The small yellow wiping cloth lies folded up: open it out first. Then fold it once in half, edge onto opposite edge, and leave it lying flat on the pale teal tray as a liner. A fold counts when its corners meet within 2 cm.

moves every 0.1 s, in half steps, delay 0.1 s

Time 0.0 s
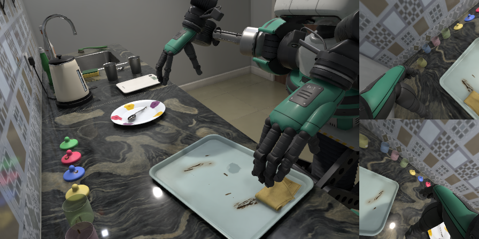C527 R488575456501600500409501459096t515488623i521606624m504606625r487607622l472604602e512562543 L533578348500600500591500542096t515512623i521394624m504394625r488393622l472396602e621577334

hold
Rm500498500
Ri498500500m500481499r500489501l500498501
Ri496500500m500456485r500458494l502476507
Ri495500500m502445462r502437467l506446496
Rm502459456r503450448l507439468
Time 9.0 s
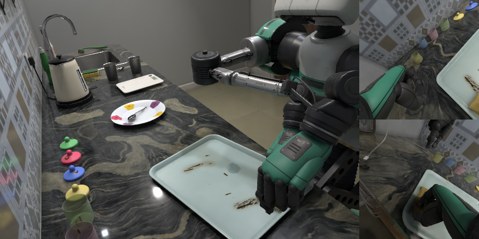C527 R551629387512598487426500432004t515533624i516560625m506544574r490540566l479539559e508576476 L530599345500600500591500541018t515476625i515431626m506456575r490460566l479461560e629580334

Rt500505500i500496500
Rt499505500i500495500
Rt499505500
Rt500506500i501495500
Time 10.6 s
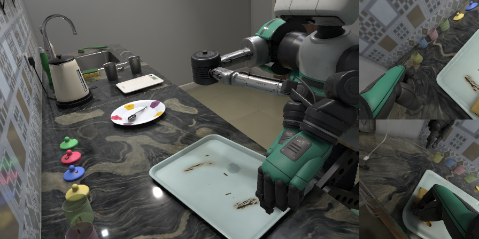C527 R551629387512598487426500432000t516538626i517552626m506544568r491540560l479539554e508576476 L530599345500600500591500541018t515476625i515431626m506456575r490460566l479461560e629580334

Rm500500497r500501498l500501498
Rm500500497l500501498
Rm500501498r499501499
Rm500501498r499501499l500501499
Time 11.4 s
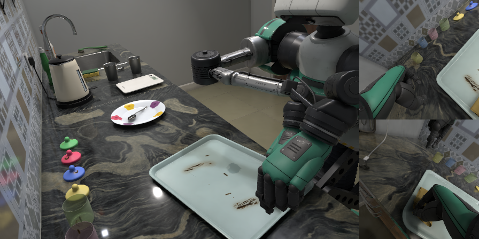C527 R551629387512598487426500432000t516538626i517552626m506545562r490542556l478542551e508576476 L530599345500600500591500541018t515476625i515431626m506456575r490460566l479461560e629580334

hold
hold
R497490498
R493470496
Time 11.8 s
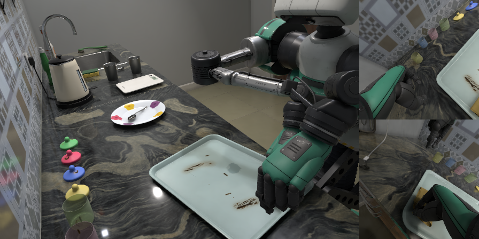C527 R551629387512598487426500432000t516538626i517552626m506545562r490543556l478542551e508576476 L530599345500600500591500541018t515476625i515431626m506456575r490460566l479461560e629580334

R482452495501494503500
R471442497502484504500t500511496i501492497m500500501
R459444504501474506500t500509497i501494498m500499503r500499502l500499502e484468542
R451450509503466507500m500499504r500499503
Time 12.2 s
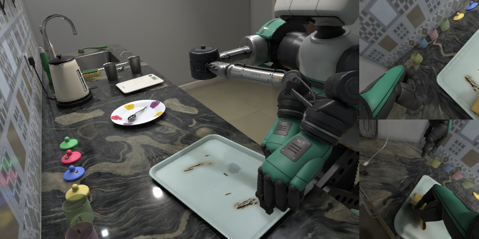C527 R545618387510599489434499425000t515538625i516552626m506545564r490543556l478541551e507571480 L530599345500600500591500541018t515476625i515431626m506456575r490460566l479461560e629580334

R446454510504464508500r500499503l501499503
R446456510504464508500m500500502
R446456510502464508500m500500502r500499501
R446454510502462508500
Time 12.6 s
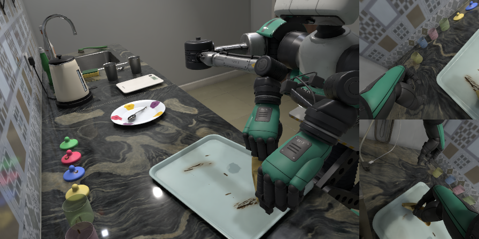C527 R534609389507600494455498411000t515538625i516552626m506544567r490542560l479540554e504568490 L529599345500600500591500541018t515476625i515431626m506456575r490460566l479461560e629580334

R445454511503462509500r500500501
R445456511504462508500
R448464514504464508500t500510497i501493498
R452474519503462507500
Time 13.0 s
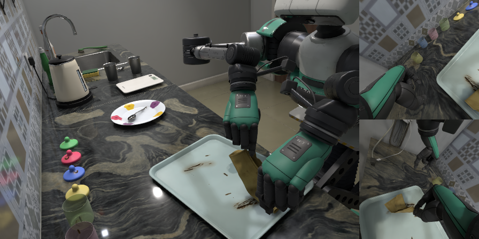C527 R524601391503600498477498403000t515538625i516552626m506544568r490541560l479540554e503567496 L529599345500600500591500541018t515476625i515431626m506456575r490460566l479461560e629580334

R460496529501462506500
R465516539501462503500e494522542
R469534547501462503500
R471542551500462500500
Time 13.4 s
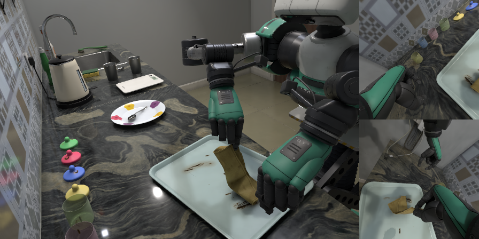C527 R516601398500600499504499400000t515538625i516552626m506544568r490542560l479540554e502570502 L529599345500600500591500541018t515476625i515431626m506456575r490460566l479461560e629580334

R473546552500462500500
R473544552500462500500
R473544552502460501500
R473544552502460501500
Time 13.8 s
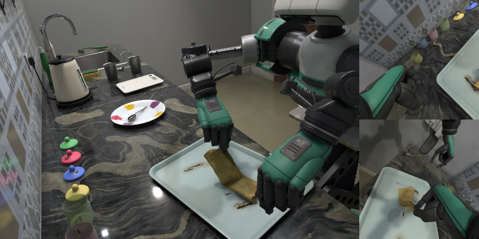C527 R510610408500600499530499405000t515538625i516552626m506544568r490542560l479540554e501578512 L529599345500600500591500541018t515476625i515431626m506456575r490460566l479461560e629580334

R473542549500462500500
R475540546500466500500
R481532536500474500500
R488522526502482501500e502506508
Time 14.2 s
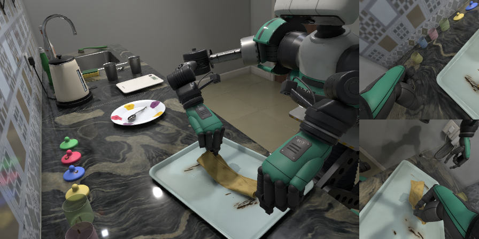C527 R505619418501600499554499416000t514538625i516552626m506544568r490542560l479540554e502584518 L529599345500600500591500541018t515476625i515431626m506456575r490460566l479461560e629580334

R494510513502490501500e499498504
R498504503500496500500
hold
hold
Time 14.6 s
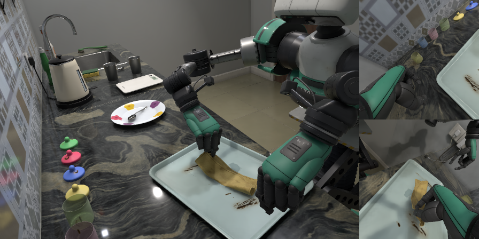C527 R504621420501600499559499419000t514538625i516552626m506544568r490542560l479540554e503585519 L529599345500600500591500541018t515476625i515431626m506456575r490460566l479461560e629580334

R502498501
L501500503t500495500i500504500
L500502512502506501500t500491498i500507498m500500499l500500499
L501506524502514501500t503472491i504526491m500500497r500500498l500500498
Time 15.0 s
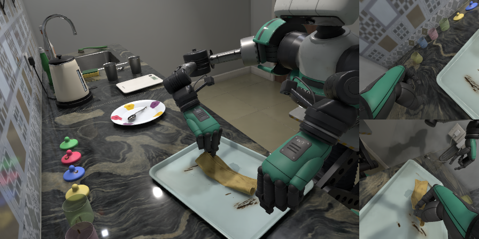C527 R504621421501600499559499419000t514538625i516552626m506544568r490542560l479540554e503585519 L529599346500600500592500539012t515472624i515434625m506457574r490460566l479461560e629580334

L500512540500524500500t500496499i500504499m500500499r499500500l500500499
L499516557500532500500t502483494i503516494m500500499r500500498l500500499
L498520565500538500500t499512504i498489504m500500502r500500501l500500501
L498520568500540500500t499511503
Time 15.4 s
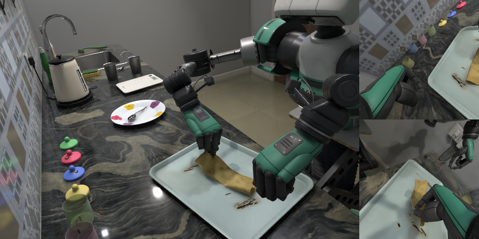C527 R504621421501600499559499419000t514538625i516552626m506544568r490542560l479540554e503585519 L529602354500600500597500523000t516458621i518447622m506457573r490460565l478461559e629581334

L498520568500540500500
L500520569502540501500
L500524569502540501500
L499526567500540500500
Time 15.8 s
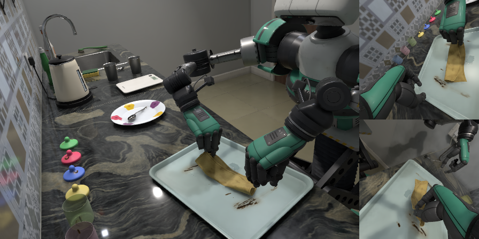C527 R504621421501600499559499419000t514538625i516552626m506544568r490542560l479540554e503585519 L529606368500600500600500494009t515470624i516436625m506456575r490460566l478461560e627583334

L499528567500540500500e478512500
L498530568502540501500
L498530568502540501500
R500500500 L498532568500540500500
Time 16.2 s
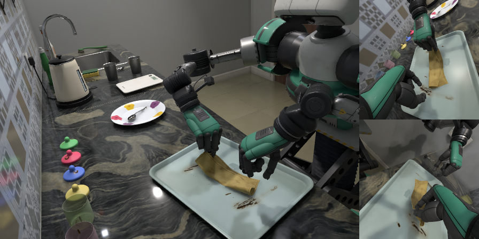C527 R504621421501600499559499419000t514538625i516552626m506544568r490542560l479540554e503585519 L528612382500600500594500466010t515471624i516436625m506456575r490460566l478461560e623586334

L499532567500538500500
L500530562500536500500
L499524549500528500500
L499516535500520500500
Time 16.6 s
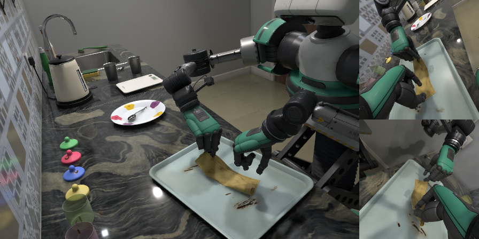C527 R504621420501600499559499419000t514538625i516552626m506544568r490542560l479540554e503585519 L528619395500600499582500442010t515471624i516436625m506456575r490460566l478461560e615592336

L501508517
L501502506502504501500
hold
hold
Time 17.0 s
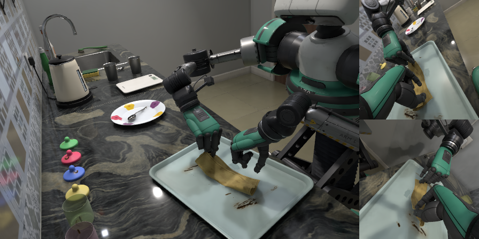C527 R504621420501600499559499419000t514538625i516552626m506544568r490542560l479540554e503585519 L528620399500600500578500437010t515471624i516436625m506456575r490460566l478461560e612594337

L501516498500496500500
L499532497500492500500
L499538497
L499532497500496500500
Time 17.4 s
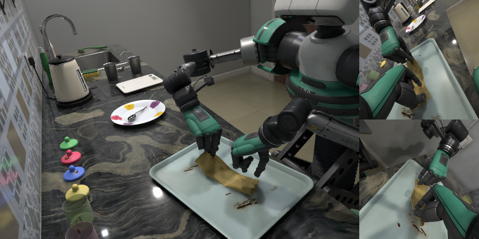C527 R504621420501600499559499419000t514538625i516552626m506544568r490542560l479540554e503585519 L528625398500600500580500440010t515471624i516436625m506456575r490460566l478461560e614595337

L501526498
L500518500500498500500
L500510500
hold
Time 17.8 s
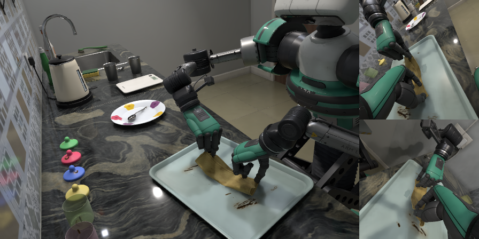C527 R504621421501600499559499419000t514538625i516552626m506544568r490542560l479540554e503585519 L527628398499600500581501441010t515471624i516436625m506456575r490460566l478461560e614596337

Li499499500
hold
hold
R501502498 L500508500t500498500i500502500
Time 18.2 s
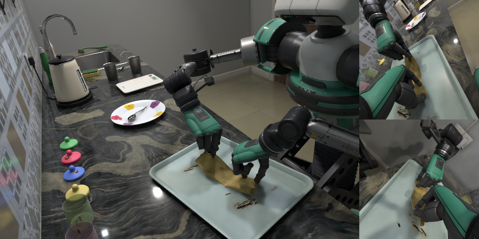C527 R504621421501600499559499419000t514538625i516552626m506544568r490542560l479540554e503585519 L528628398499600500581500441010t515471624i515436625m506456575r490460566l478461560e614596337

R503502495 L500504500t500496500i500504500
R504504493
R504504493 Lt500496500i500505500
R506504494 Lt500497500i500504500
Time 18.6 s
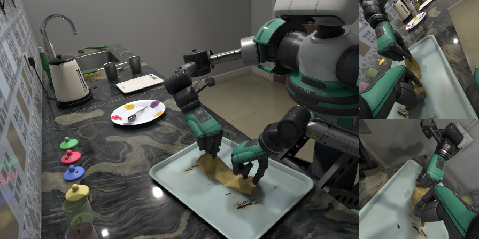C527 R504622420501600499559499419000t514538625i516552626m506544568r490542560l479540554e503586519 L527628398500600500581500441005t515468624i515439625m506456575r490460566l478461560e614596337

R505502496 Lt500497500i500505500
R504502498 Lt500497500i500505500
L501506498t500496500i501505500
Li501506499
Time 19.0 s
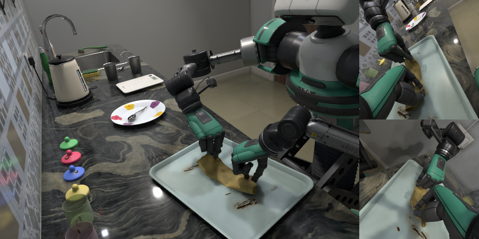C527 R505623419501600499559499419000t514538625i516552626m506544568r490542560l479540554e503586518 L527628398499600500581501441000t515464624i516444626m506456575r490460566l478461560e614596337

Lt500496500i501506499
Lt500496500i501506498
Lt500496500i501506498
Lt500499500i500502500
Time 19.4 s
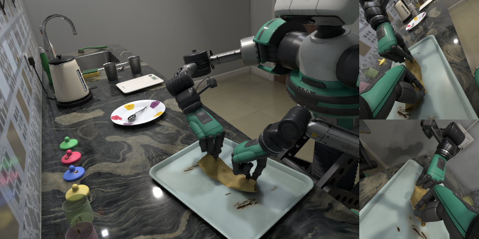C527 R506623419501600499559499419000t514538625i516552626m506544568r490542560l479540554e503586518 L527628398499600500581501441000t515461625i516447626m506456575r490460566l478461560e614596337

Lt501496498i501506498m500500499r500500499l501500499
Lt501491497i502511497m500500497r500500497l501500497
Li502511496
Lm500500497r500500497l501500497
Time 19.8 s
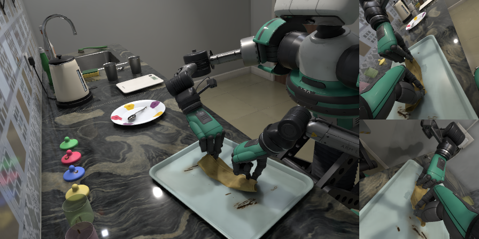C527 R505623419501600499559499419000t514538625i516552626m506544568r490542560l479540554e503586518 L527628398499600500581501441000t515462624i517448626m506456573r490460564l479461558e614596337

Lm500500497r500500497l501500498
L500504500m500500497l501500498
R498494499500494500500 L500490500500504500500m500500497r500500497l500500498
R498488499499488497500 L501474498503510502500m500500497l500500498
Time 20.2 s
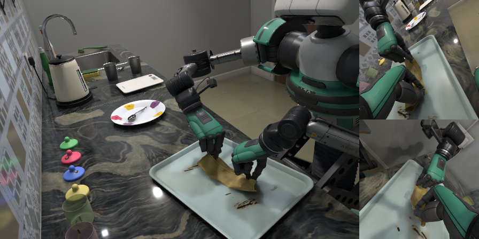C527 R505623419501600499559499419000t514538625i516552626m506544568r490542560l479540554e503586518 L527628398500600500581500441000t515461624i517447626m506456569r490460561l479461555e614596337

R497476498499482494500 L499454497505514503500m500500497r500499497l500500498
R493468496499482490500 L499444494508516503500m500500497l500499498
R486458488504486483500 L489440488511516498500m500500497r500499498
R478456483510494478500 L479442477518514490500l500499499
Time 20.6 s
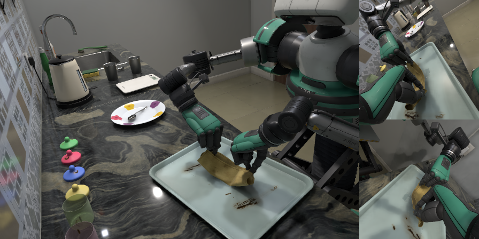C527 R505617418506600499568495427000t514538625i516552626m506544568r490542560l479540554e502585514 L527619397498600504574504433000t515461624i517447626m506456565r490459558l479460552e614595336

R472454477514500476500 L470446469524510485500m500499498r499499499l500499499
R472456474516506475500 L467452466528508480500
R473456475518508473500 L465454465528506480500r500499499l500499499
R472456477518508473500 L467454466526506479500r500498499
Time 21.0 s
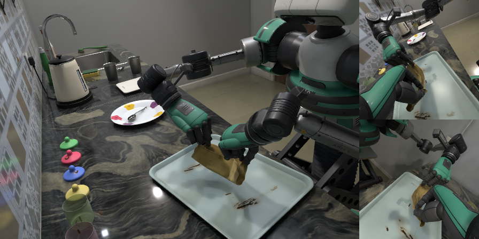C527 R500608414524597508566490425000t514538625i516552626m506544568r490542560l479540554e502582502 L522608392510597521570508429000t515461624i517447626m506455563r490459557l478459551e606594337

R474458478517508478500 L467456466525506480500
R475464479516508479500 L470460469522506481500
R482472483511506483500i501493498 L479470477517504485500
R486478488508504488500i501494498 L485480486511502491500
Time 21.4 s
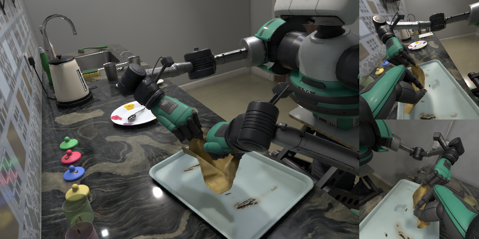C527 R495600410541590517560488421000t514538625i516552626m506544568r490542560l479540554e504577487 L516599385524590537568511428000t515461624i517447626m506455563r490457556l478458551e595594341

R493488496504502493500 L493490493e489492502
L498494499503500499500e498492499
hold
L502500501500500500500
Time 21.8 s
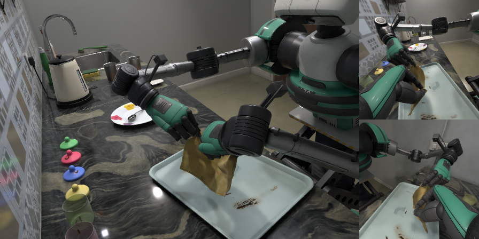C527 R494598409545587519558487420000t514539625i516553626m506544568r490542560l479540554e506574481 L515597384527587541568513428000t515461624i517447626m506455563r490457556l478458551e592593341

L500502500
hold
hold
hold
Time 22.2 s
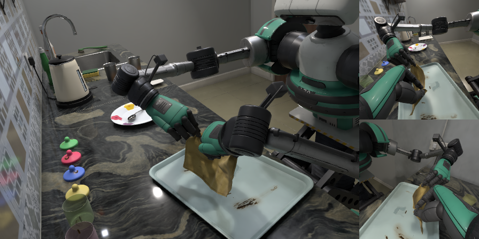C527 R494598409545587519558487420000t514539625i516553626m506544568r490542560l479540554e506574481 L515597384527587540568512428000t515461624i517447626m506455563r490457556l478458551e592593341

hold
hold
hold
hold
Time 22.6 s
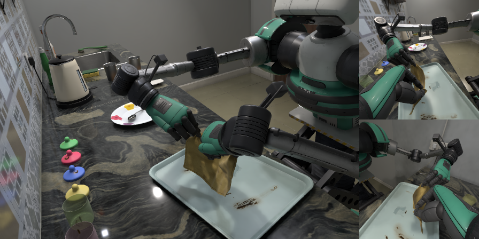C527 R494598409545587519558488420000t514539625i516553626m506544568r490542560l479540554e506574481 L515597384527587540568512428000t515461624i517447626m506455563r490457556l478458551e592592341

hold
hold
hold
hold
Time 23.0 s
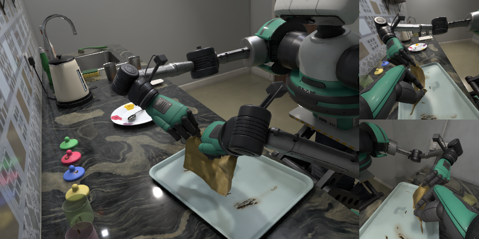C527 R494598409545587519558487420000t514539625i516553626m506544568r490542560l479540554e506574481 L515597384527587540568512428000t515461624i517447626m506455563r490457556l478458551e592593341

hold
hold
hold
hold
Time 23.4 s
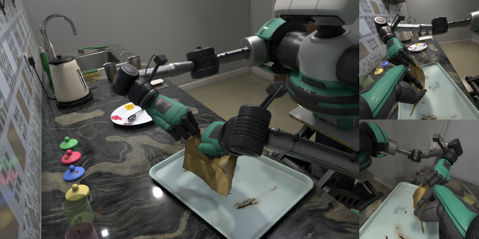C527 R494598409545587519558487420000t514539625i516553626m506544568r490542560l479540554e506574481 L515597384527587540568512428000t515461624i517447626m506455563r490457556l478458551e592593341

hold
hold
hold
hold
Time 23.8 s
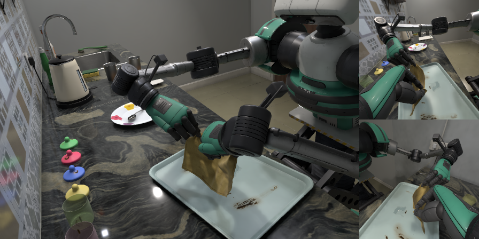C527 R494598409545587519558487420000t514539625i516553626m506544568r490542560l479540554e506574481 L515597384527587540568512428000t515461624i517447626m506455563r490457556l478458551e592593341

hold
R498514499498500506500 L499514497496500502500
R497530501495500511500e491508521 L499530497491502506500
R506542509491498518500e483518551 L510542507485502512500
